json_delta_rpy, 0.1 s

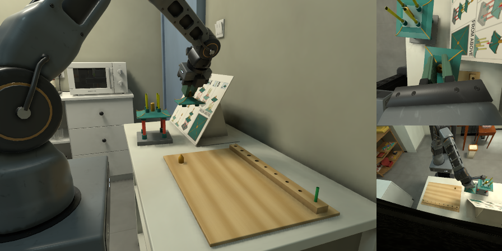R 457 398 219, -10 58 -81, 98 18 1, 14. Base. Camera 211 -394 320, 29 92 -27, 96 -30 0

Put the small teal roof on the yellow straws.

{"arm": {"position": {"x": -12.4, "y": 17.7, "z": 10.9}, "grip": 0.00}}
